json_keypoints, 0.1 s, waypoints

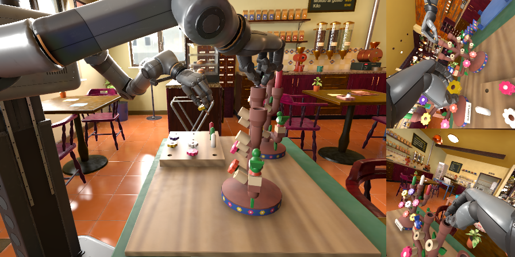R 752 96 324, 6 55 -83, 62 63 46, 0, tips 16 41 123, 24 51 125, 6 50 125, -13 41 61. L 544 272 216, 47 18 -86, -78 54 -31, 29, tips 16 -22 123, 26 -70 125, 6 -64 124, -14 -43 56. Base. Camera 824 -409 369, -41 86 -31, 91 42 -2
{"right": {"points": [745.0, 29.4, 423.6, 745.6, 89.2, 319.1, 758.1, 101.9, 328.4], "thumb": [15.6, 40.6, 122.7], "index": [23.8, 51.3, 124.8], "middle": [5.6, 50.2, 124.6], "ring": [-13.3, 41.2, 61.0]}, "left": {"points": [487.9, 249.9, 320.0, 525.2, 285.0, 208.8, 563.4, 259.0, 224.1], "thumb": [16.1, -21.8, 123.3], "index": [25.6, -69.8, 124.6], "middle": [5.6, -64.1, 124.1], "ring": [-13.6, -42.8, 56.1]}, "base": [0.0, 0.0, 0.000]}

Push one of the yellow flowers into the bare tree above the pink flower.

{"right": {"points": [745.0, 29.9, 423.9, 745.7, 89.2, 319.1, 758.1, 101.9, 328.3], "thumb": [15.5, 42.0, 122.1], "index": [23.9, 50.3, 124.1], "middle": [5.6, 49.0, 124.0], "ring": [-13.5, 41.5, 60.5]}, "left": {"points": [500.9, 196.5, 333.8, 564.4, 231.4, 236.7, 587.4, 209.4, 249.9], "thumb": [20.1, -54.6, 112.4], "index": [24.6, -51.7, 119.6], "middle": [5.6, -50.0, 118.0], "ring": [-13.4, -42.3, 56.4]}, "base": [0.1, 0.0, 0.000]}
